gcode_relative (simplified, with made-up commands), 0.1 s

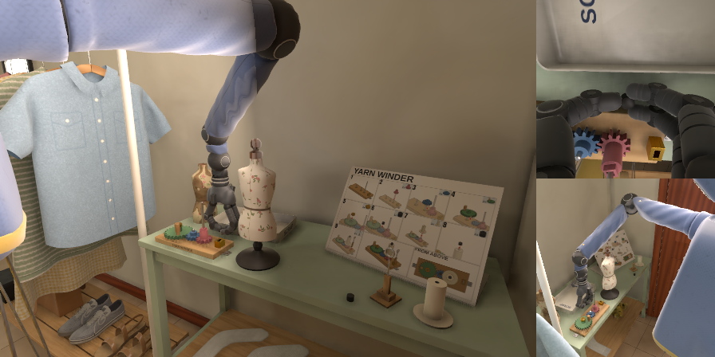R 725 92 27, 0 0 -100, 28 -96 0, 6, tips 0 -16 158, 15 9 159, -15 14 160. Base. Camera 130 -736 469, 69 69 -24, 70 -71 -1

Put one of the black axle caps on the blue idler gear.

G91 G1 X-0.6 Y9.4 Z13.1 A0.0 B0.5 C-6.2 S0.0
